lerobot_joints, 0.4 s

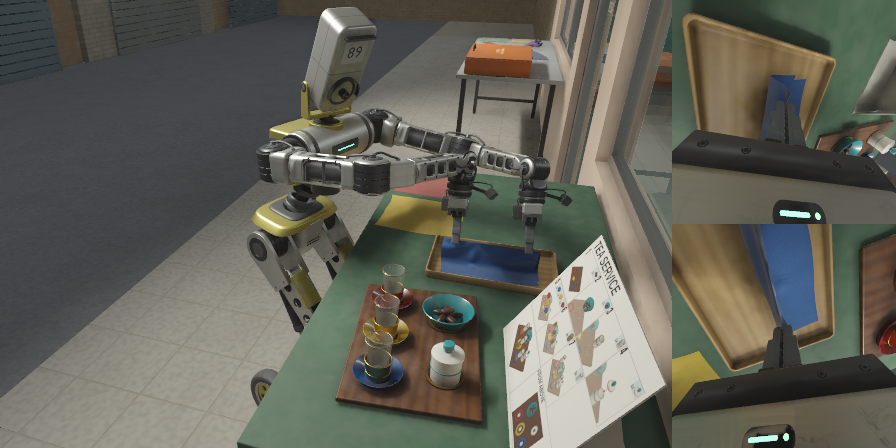R joints 96 -2 -96 73 87 -96 53, 467 36 73, 14 -22 -97, 35 -90 26, 2. L joints 80 17 -66 50 -100 79 51, 641 107 73, 22 -32 -92, 34 -86 38, 2. Torso joints 291. Base. Camera 1018 -1136 755, -57 69 -45, 77 64 0
{"right_j1.pos": 96.1, "right_j2.pos": -2.2, "right_j3.pos": -96.3, "right_j4.pos": 73.5, "right_j5.pos": 86.7, "right_j6.pos": -95.8, "right_j7.pos": 53.1, "right_grip.pos": 2, "left_j1.pos": 80.4, "left_j2.pos": 17.5, "left_j3.pos": -66.1, "left_j4.pos": 49.8, "left_j5.pos": -100.2, "left_j6.pos": 79.3, "left_j7.pos": 50.9, "left_grip.pos": 2, "t1.pos": 290.9, "forward.pos": 0.0, "left.pos": 0.0, "turn_left.pos": 0.0}

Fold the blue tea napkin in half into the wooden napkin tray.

{"right_j1.pos": 94.1, "right_j2.pos": -5.3, "right_j3.pos": -96.9, "right_j4.pos": 71.2, "right_j5.pos": 85.9, "right_j6.pos": -94.8, "right_j7.pos": 54.1, "right_grip.pos": 0, "left_j1.pos": 79.3, "left_j2.pos": 19.0, "left_j3.pos": -67.2, "left_j4.pos": 50.7, "left_j5.pos": -100.7, "left_j6.pos": 80.3, "left_j7.pos": 50.5, "left_grip.pos": 0, "t1.pos": 291.0, "forward.pos": 0.1, "left.pos": 0.0, "turn_left.pos": 0.0}
